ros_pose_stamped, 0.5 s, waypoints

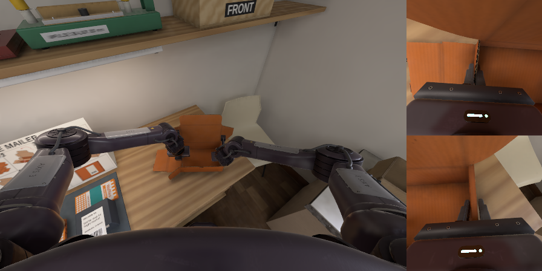R 520 -105 22, 51 -7 -86, 2 -100 10, 20. L 522 125 18, 29 0 -96, 0 -100 0, 2. Base. Head 0 52. Camera 122 1 708, 62 0 -78, 0 -100 0
right_pose: {position: {x: 0.5203, y: -0.1048, z: 0.0223}, orientation: {x: 0.963, y: 0.021, z: 0.265, w: 0.045}}
right_gripper: {position: 0.0199}
left_pose: {position: {x: 0.5221, y: 0.1249, z: 0.0178}, orientation: {x: 0.990, y: 0.001, z: 0.144, w: 0.001}}
left_gripper: {position: 0.0024}
base: {forward: 0.0000, left: 0.0000, turn_left: 0.000}
head: {pan: -0.001, tilt: 0.900}

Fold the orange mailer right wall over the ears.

right_pose: {position: {x: 0.5237, y: -0.1019, z: 0.0133}, orientation: {x: 0.958, y: 0.009, z: 0.285, w: 0.005}}
right_gripper: {position: 0.0000}
left_pose: {position: {x: 0.5202, y: 0.1291, z: 0.0061}, orientation: {x: 0.990, y: 0.005, z: 0.140, w: -0.003}}
left_gripper: {position: 0.0002}
base: {forward: 0.0000, left: 0.0001, turn_left: 0.000}
